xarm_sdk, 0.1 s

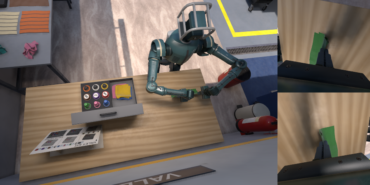R 405 -44 93, -23 1 -97, -97 3 23, 2. L 412 162 94, -23 1 -97, 97 -3 -23, 2. Base. Camera 678 -597 1287, -29 16 -94, 20 98 10
right.set_servo_cartesian([404.5, -43.9, 93.4, 166.7, 0.2, -92.0])
right.set_gripper_position(18)
left.set_servo_cartesian([411.9, 161.7, 93.6, -167.0, 0.0, 88.1])
left.set_gripper_position(18)
base.move(0.0, 0.0, 0.0)

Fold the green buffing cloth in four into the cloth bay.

right.set_servo_cartesian([422.0, -44.3, 77.2, 163.0, 0.2, -92.0])
right.set_gripper_position(24)
left.set_servo_cartesian([429.4, 161.3, 76.5, -163.3, -0.1, 88.1])
left.set_gripper_position(24)
base.move(-0.1, 0.0, 0.0)
